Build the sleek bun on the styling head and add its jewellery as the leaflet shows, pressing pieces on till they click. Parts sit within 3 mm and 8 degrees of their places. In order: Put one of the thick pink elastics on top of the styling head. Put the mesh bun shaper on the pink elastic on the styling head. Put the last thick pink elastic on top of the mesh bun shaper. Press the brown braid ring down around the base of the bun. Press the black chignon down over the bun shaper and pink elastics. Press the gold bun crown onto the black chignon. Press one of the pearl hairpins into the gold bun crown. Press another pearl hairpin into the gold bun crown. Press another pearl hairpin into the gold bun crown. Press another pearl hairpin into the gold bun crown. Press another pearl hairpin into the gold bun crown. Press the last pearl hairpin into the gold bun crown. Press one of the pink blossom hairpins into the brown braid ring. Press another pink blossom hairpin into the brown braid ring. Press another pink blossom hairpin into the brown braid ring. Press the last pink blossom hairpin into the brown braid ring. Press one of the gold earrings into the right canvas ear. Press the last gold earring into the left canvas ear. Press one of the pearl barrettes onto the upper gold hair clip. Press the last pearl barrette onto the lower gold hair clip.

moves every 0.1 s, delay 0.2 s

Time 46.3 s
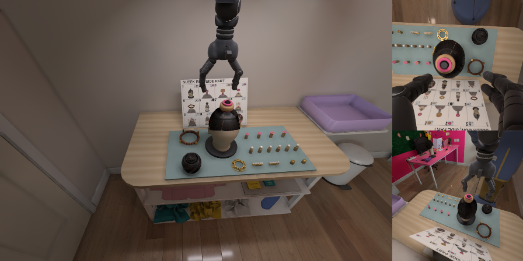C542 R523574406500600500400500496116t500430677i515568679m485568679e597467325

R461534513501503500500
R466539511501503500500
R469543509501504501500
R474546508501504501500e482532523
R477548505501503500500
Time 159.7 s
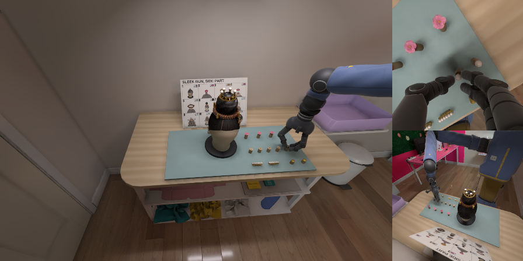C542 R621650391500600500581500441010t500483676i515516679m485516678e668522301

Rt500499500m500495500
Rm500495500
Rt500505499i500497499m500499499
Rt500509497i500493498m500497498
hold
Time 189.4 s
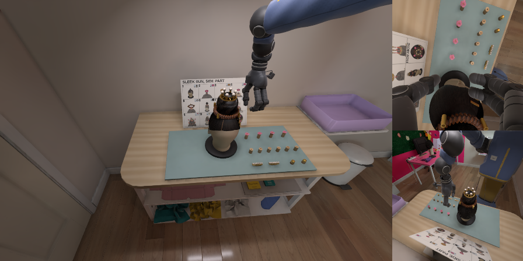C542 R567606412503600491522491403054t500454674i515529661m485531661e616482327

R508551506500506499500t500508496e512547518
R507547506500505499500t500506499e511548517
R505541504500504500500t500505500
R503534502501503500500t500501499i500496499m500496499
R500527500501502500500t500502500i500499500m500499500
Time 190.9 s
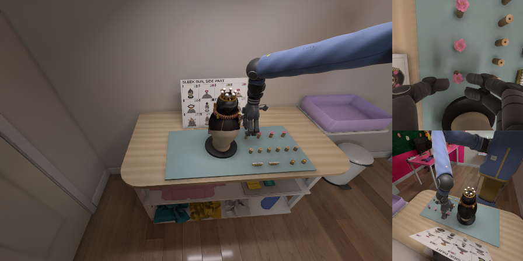C542 R573648416503599490506490401029t500473658i515525660m485524660e622515339

R500506499
R499506499
hold
hold
R499499499
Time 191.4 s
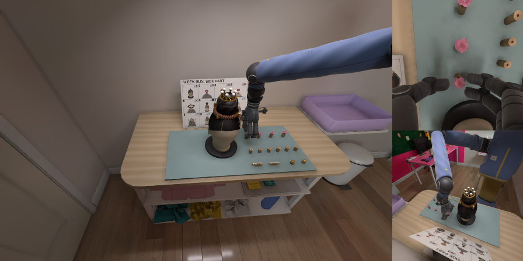C542 R574653417503600491506490401029t500473658i515525660m485524660e623518340

hold
Rt500505500i500496500m500496500
Ri500495500
Rt500505500i500495500m500496500
Rt500503500i500495500m500496500
Rt500503500i500495500m500496500
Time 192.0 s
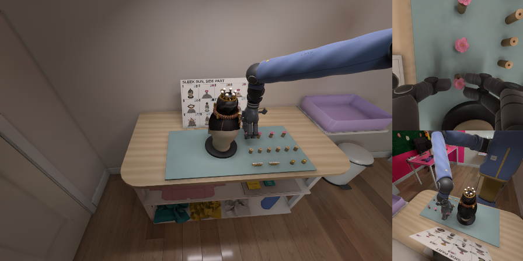C542 R574654416503600491506490401021t500477658i515521660m485521660e623518340

Rt500503500i500495500m500496500
Rt500503500i500495500m500496500
Rt500499500i500499500m500500501
Rt500501498i500499498m500499499
R499499500t500502498
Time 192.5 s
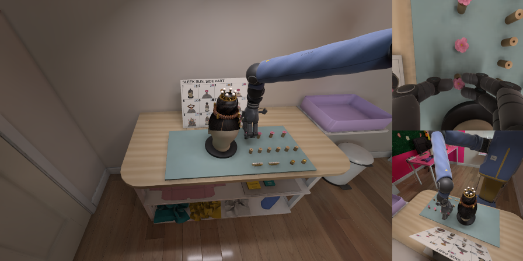C542 R574653416503600491506490401014t500480659i515516661m485517660e623518340

Rt500503499i500497499m500497499
hold
Rm500497499
hold
hold
R499488500
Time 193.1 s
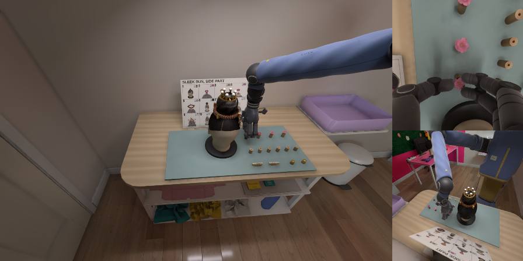C542 R574653417503600491506490401012t500482658i515516660m485517660e623518340

R499475500500499500500
R498462499500495501500t500502499i500497499m500497499e497477494
R496453498500490501500t500503499
R495444498501484500500i500497499m500497499
R495438498501479500500t500504498m500496499
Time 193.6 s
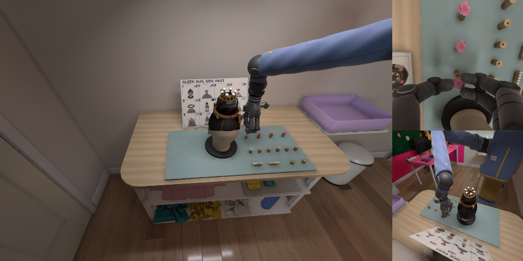C542 R573643416502600491511491401011t500482658i515514660m485516660e623512338

R495434499500475500500t500505498i500496499
R495434499500473500500e482455485
R492435498500472500500m500496498
R489434497500471499500i500496498m500495498
R484437497500471499500
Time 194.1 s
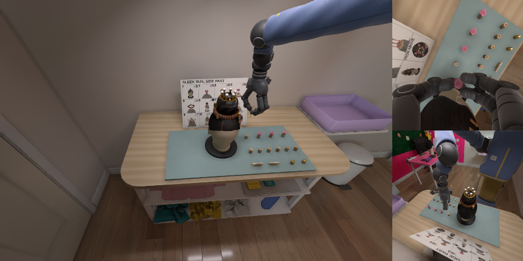C542 R571610416505600494551493414010t500482659i515514660m485516660e619490330

R478440497499472499500
R472448496499475499500e467467489
R468459495499479499500e467473492
R466473495499483499500
R465485496500486499500
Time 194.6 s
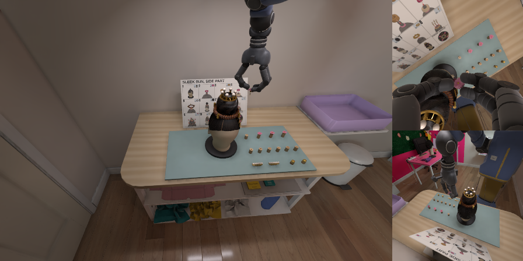C542 R561580415508600498585492448010t500482659i515514660m485515660e606468321

R469500496500489500500
R475509496500492500500
R484515497500494500500
R491515498500496500500
R496510499
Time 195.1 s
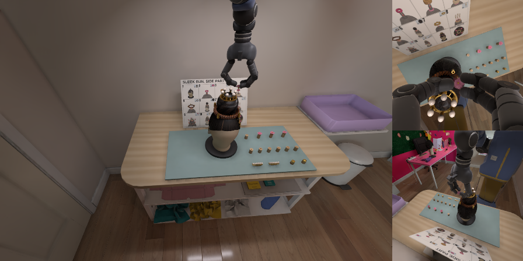C542 R547578413510599499594490468010t500482659i515514660m485515660e595462320

hold
hold
hold
hold
R499499499
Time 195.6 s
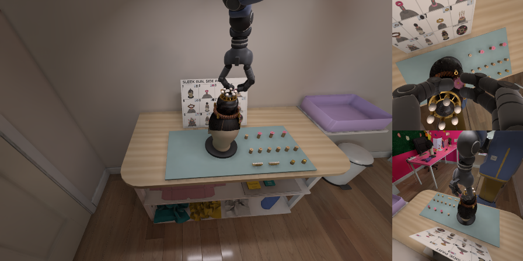C542 R545582413510600499595490471010t500482659i515514660m485515660e595464322

R499501499500500501500
R499503499501500502500
R500504499501500502500t500506496i500497499m500496498
R500504498501500502500
R499505499501500502500
R499505499501500502500
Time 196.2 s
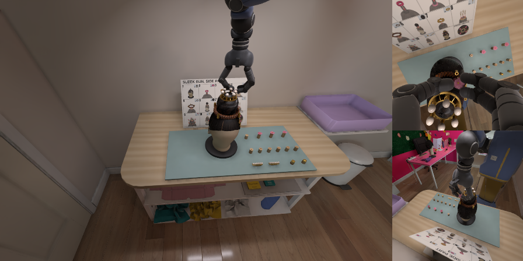C542 R545583413508600500595493470010t500482659i515514660m485515660e598465322

R499505499501500502500
R499505498501500502500
R499505498501500502500
R499504499501500502500
R499504500
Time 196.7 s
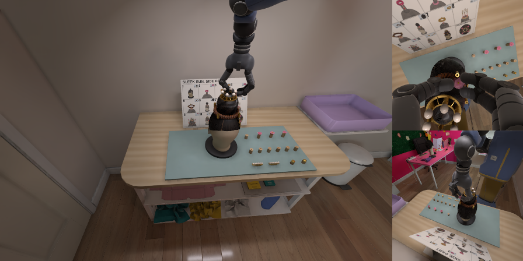C542 R545587413504600502595497470010t500482659i515514660m485516660e603468322

R499504499
R498504499
R498504499
R499505499
R499505499
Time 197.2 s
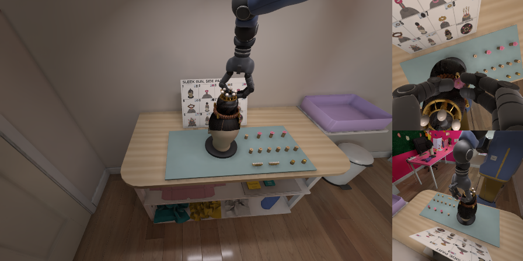C542 R545590413502600502595499470010t500482659i515514660m485516660e605470323

R499505499
R498505498
R498506498
R499506499
R499505499
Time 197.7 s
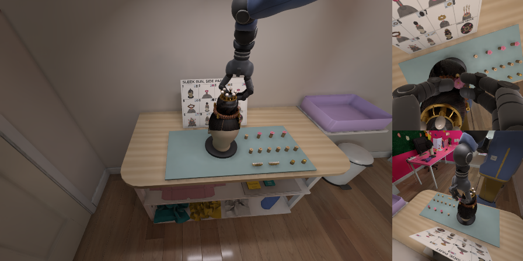C542 R545592413502600502596499470010t500482659i515514660m485516660e606471324

R499506499
R499507499
R499507499
R498504498
hold
